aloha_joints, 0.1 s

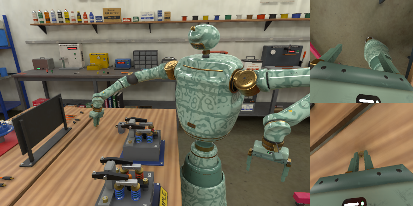R joints 66 65 -89 51 -112 64 39, 456 -651 27, 10 -20 -98, -91 -41 -1, 16. L joints 41 111 -70 139 94 -64 70, 223 430 136, 0 0 -100, 30 -95 0, 110. Torso joints 358. Base. Camera 946 608 661, -61 -71 -35, -76 65 -1
[0.709, 1.940, -1.223, 2.418, 1.633, -1.121, 1.220, 1.00, 1.160, 1.139, -1.546, 0.898, -1.955, 1.110, 0.678, 0.15, 0.358, 0.000, 0.000, 0.000]

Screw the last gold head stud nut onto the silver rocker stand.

[0.709, 1.941, -1.224, 2.418, 1.633, -1.120, 1.219, 1.00, 1.207, 1.261, -1.567, 1.184, -2.051, 1.143, 0.726, 0.00, 0.358, 0.000, 0.000, 0.000]
